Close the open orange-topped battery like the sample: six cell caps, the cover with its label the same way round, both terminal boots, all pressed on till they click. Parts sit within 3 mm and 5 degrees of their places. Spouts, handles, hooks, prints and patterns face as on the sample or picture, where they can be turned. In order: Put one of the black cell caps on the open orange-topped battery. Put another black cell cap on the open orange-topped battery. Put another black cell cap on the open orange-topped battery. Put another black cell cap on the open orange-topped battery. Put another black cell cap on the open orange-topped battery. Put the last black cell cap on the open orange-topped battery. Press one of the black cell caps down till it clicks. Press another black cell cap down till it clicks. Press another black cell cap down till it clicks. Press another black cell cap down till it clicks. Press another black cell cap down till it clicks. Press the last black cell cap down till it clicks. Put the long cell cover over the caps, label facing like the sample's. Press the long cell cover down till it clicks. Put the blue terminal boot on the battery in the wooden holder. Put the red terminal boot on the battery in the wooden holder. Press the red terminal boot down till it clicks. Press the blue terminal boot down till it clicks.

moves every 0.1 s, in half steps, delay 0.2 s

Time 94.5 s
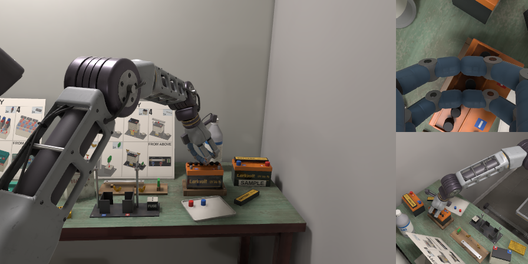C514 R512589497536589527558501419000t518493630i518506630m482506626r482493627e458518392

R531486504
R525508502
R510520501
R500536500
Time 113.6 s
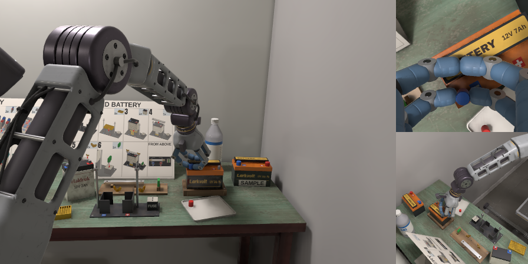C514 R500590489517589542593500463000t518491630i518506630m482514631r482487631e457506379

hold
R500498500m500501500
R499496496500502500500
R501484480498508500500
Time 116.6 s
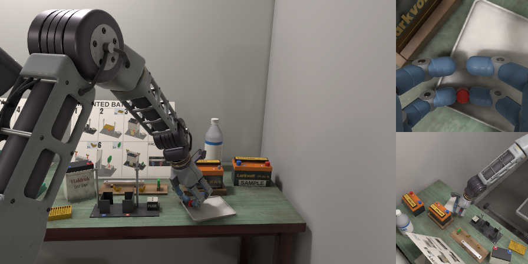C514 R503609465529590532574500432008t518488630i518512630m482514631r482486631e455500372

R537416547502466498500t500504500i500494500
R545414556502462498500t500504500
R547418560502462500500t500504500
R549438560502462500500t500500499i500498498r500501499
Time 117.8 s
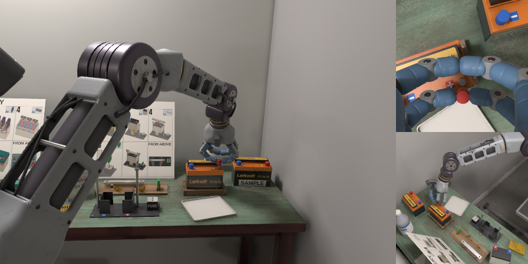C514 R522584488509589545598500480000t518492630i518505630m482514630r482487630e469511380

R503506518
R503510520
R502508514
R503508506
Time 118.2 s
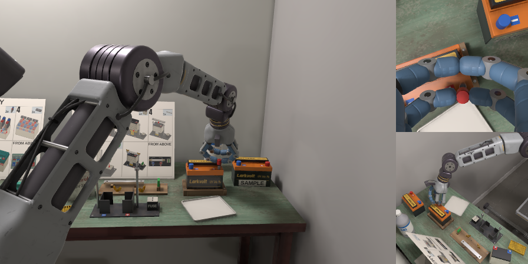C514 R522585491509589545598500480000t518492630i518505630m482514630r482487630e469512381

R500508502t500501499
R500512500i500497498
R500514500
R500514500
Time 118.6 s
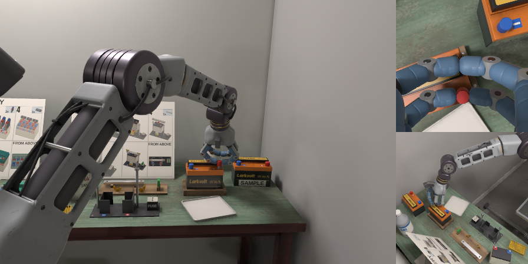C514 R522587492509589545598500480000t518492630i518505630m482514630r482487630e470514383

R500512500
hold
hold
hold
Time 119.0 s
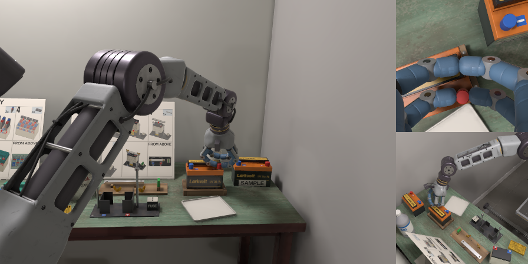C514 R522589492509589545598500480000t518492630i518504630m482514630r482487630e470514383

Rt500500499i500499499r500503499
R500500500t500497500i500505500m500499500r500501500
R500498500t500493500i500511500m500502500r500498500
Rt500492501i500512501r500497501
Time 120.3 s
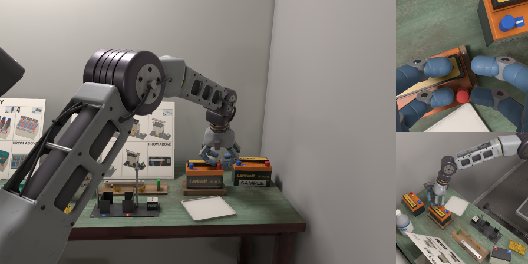C514 R522588492509589545598500480017t518483630i518517630m482516630r482483631e470514383

hold
hold
hold
R502502502t500504500i500497500m500497500r500503500
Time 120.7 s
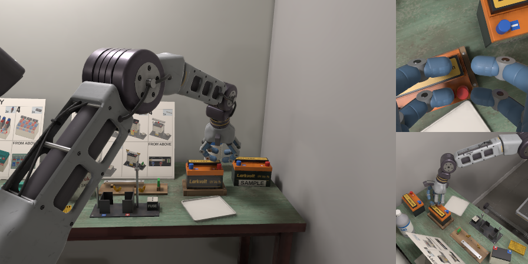C514 R522585492509589545598500480017t518483630i518517630m482516630r482483631e470514382

R503504504t500505500i500495500m500495500r500505500
Rr500505500
R500502502t500503500i500495500m500495500r500505500
R500502500t500503500i500495500m500495500r500505500
R500506500t500503500i500495500m500495500r500505500
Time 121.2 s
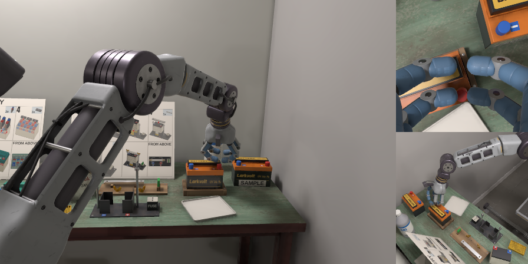C514 R523585492509589545598500480008t518488630i518512630m482512630r482488631e470514383

R500510500t500503500i500495500m500495500r500505500
R500518500t500504500i500495500m500495500r500505500
R500532500t500504500
R500544500t500499500i500499500m500499500r500501500
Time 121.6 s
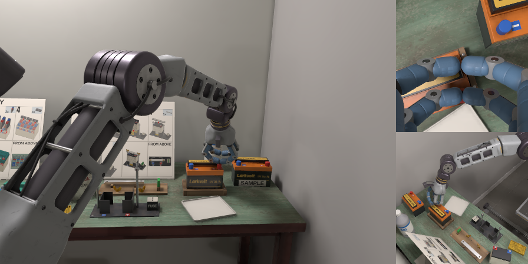C514 R523586492509589545598500480000t518492630i518507631m482507631r482493631e470515383

R500546498t500501499i500496498m500496499r500504499
hold
Rt500503498i500495497m500494500r500506500
R500542498t500502499i500497498m500496501r500504501
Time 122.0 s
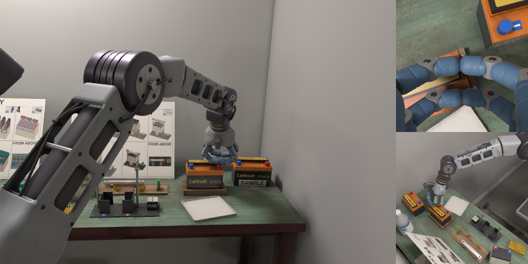C514 R523587493510588546598500480000t518492631i518505631m482507628r482493628e470515383

R500538498
R500512498t500502499
R495484497
R475478496
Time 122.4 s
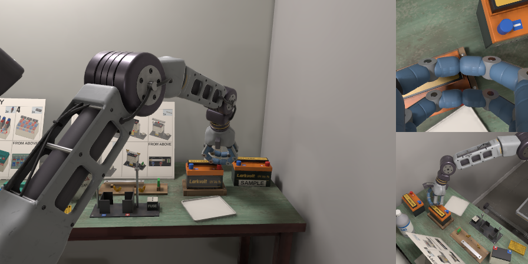C514 R523587493510589545598500480000t518492631i518505631m482506628r482494628e470515384

R449478495
R422492491
R409496489
R416502490
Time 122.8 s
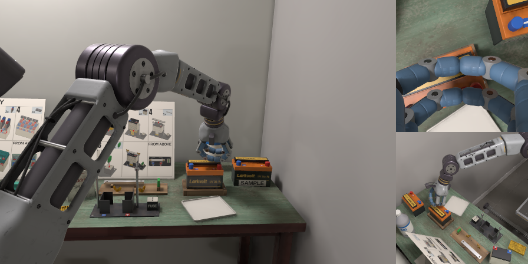C514 R516584492509589545598500480000t518492631i518505631m482506630r482494630e468512382

R436508493t500501499i500498498
R465516497
R488526498m500497498
R500538500r500503498
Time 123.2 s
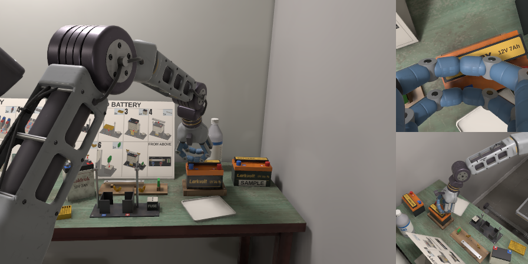C514 R500585490509589545598500480000t518492630i518505630m482506630r482494630e459505378

R500544500
R500544500m500497500
R500542498
Rm500497502r500503502
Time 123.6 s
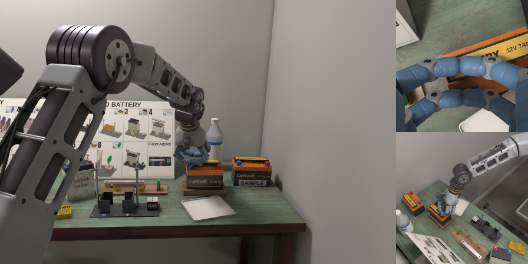C514 R500587490510588546598500480000t518492630i518505630m482507627r482494627e458505378

hold
R500538498i500498499
R500518498t500495501i500505500m500504504r500496504
R500496498t500485501i500517501m500516504r500484504
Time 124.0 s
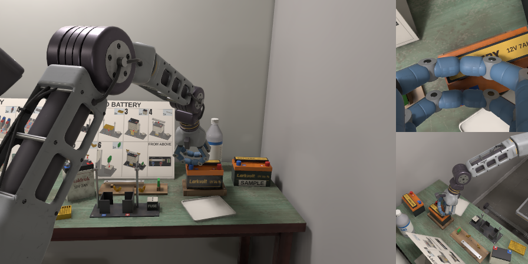C514 R500588490510589545598500480000t518492630i518505630m482507627r482494627e458506378

R499472496t500478501i500525501m500524504r500475504
R497448492t500481500m500525502r500475502
R491428477t500489500m500514500r500486500
R484424460
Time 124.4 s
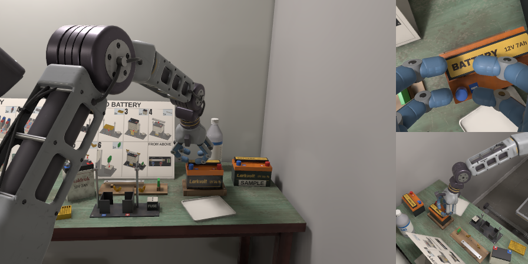C514 R500584489509589545598500480031t518475632i518523631m482523631r482477631e458505378

R477430441502500500500i500502499m500501500r500499500
R473440429t500501500m500499500r500501500
R471446423t500501499
R471452425500500500500
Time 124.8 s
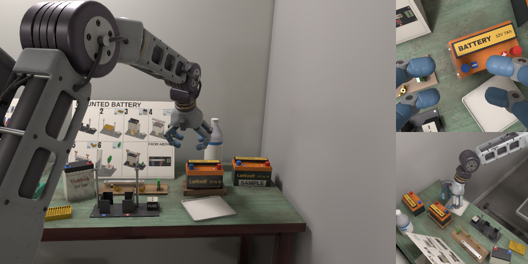C514 R496570480509588546598500480047t518468631i518531631m482532630r482468630e454498368

R477460437
R483470452
R490486475
hold
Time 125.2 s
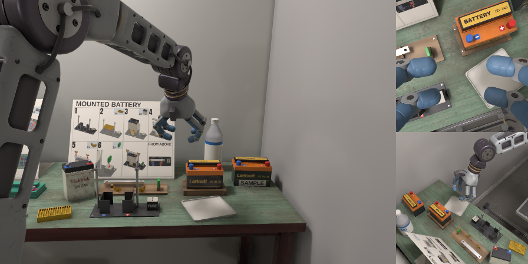C514 R491560466510588547598500480046t518469631i518531630m482531630r482469630e448490353

R500500500
hold
hold
hold
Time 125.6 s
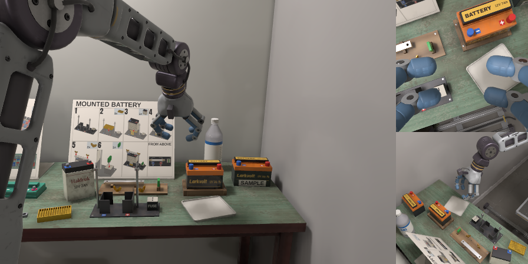C514 R490559464509588546598500480046t518469630i518531630m482531630r482469630e447489350

hold
hold
hold
hold
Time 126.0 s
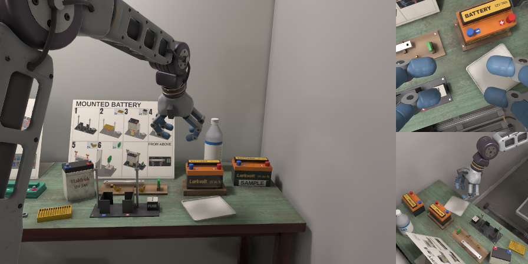C514 R490559464509588546598500480046t518469630i518531630m482531630r482469630e447489350

hold
hold
hold
hold
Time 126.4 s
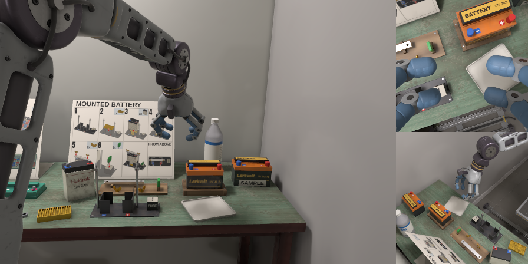C514 R490559464509588546598500480046t518469630i518531630m482531630r482469630e447489350

done
